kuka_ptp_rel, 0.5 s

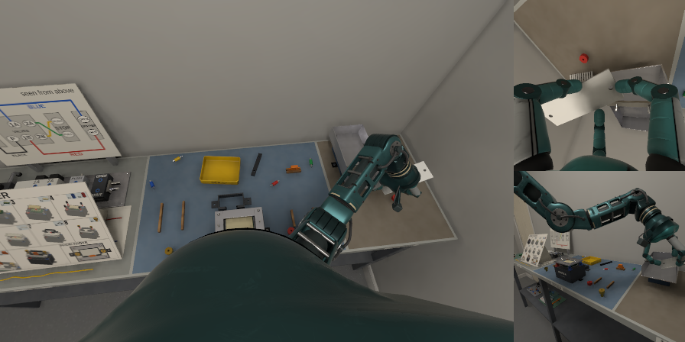R joints 50 35 72 -44 -86 -83, 390 -493 1015, 22 -36 -91, 80 60 -4, 57, tips 0 -37 144, 30 17 145, -33 19 145. Torso joints 809. Base. Camera 101 -11 1688, 51 -8 -86, -16 -99 0

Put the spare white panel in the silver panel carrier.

PTP_REL {A1 -1.00, A2 1.26, A3 -3.19, A4 -0.83, A5 0.54, A6 1.70}
GRIP(41.4)
SET_index({index_x -1.6, index_y -0.1, index_z -0.8})
SET_middle({middle_x 1.1, middle_y 0.5, middle_z -1.0})
SET_base({forward -84.5, left -0.1, turn_left 0.18})
